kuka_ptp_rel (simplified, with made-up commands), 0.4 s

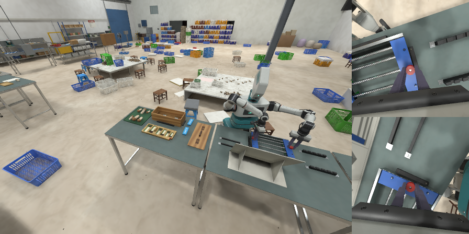R joints 138 16 -125 108 -47 65 166, 381 -59 70, 0 0 -100, -99 14 0, 29. L joints 101 40 -88 87 -82 100 -165, 506 220 70, 0 0 -100, 54 84 0, 29. Torso joints 261. Base. Camera 1275 -835 1007, -80 1 -59, 2 100 -1

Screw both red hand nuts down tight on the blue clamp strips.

R: PTP_REL {A1 -0.17, A2 0.28, A3 -0.02, A4 -0.08, A5 0.15, A6 -0.04, A7 -0.06}
R: GRIP(43.8)
L: PTP_REL {A1 -0.01, A2 -0.03, A3 -0.01, A4 -0.03, A5 0.00, A6 0.00, A7 -0.33}
L: GRIP(38.8)
